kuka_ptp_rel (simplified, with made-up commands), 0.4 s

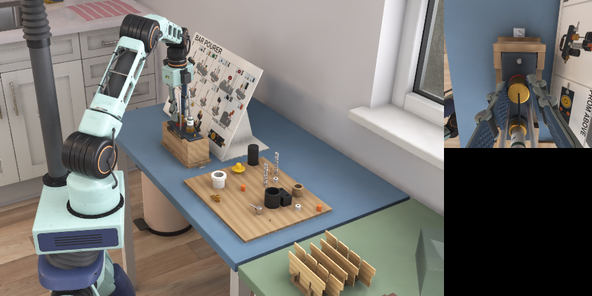R joints -56 43 14 73 -10 65 -59, 288 543 130, 0 1 -100, 77 63 1, 29. Torso joints 409. Base. Camera 188 -1323 1001, 12 87 -48, 99 -13 1

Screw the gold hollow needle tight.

PTP_REL {A1 -6.50, A2 0.10, A3 -11.53, A4 -1.24, A5 8.69, A6 0.49, A7 41.30}
GRIP(19.8)
